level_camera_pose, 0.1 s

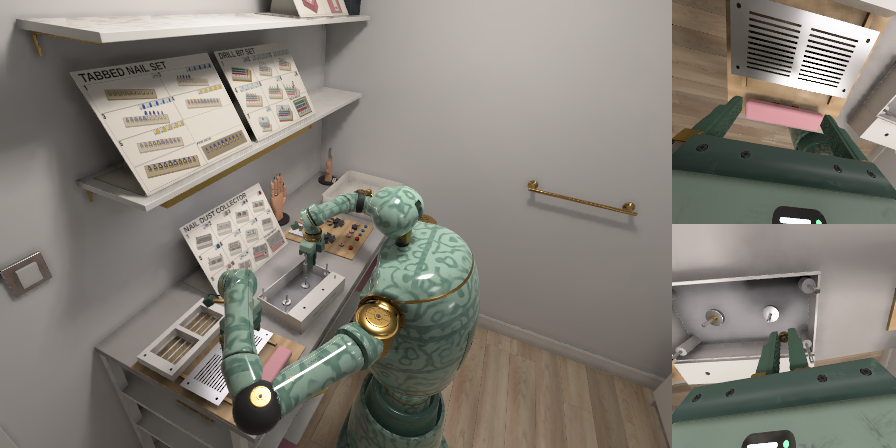R -33 865 1038, 1 100 0, 41 0 91, 13. L -198 817 635, -1 100 -1, 43 1 90, 110. Base. Camera 971, 4 55 84, 100 -7 0
R492716510501600500541500591013 L451704409499600499543501590110 B500500500

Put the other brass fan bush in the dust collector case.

R488719505500600499541501591000
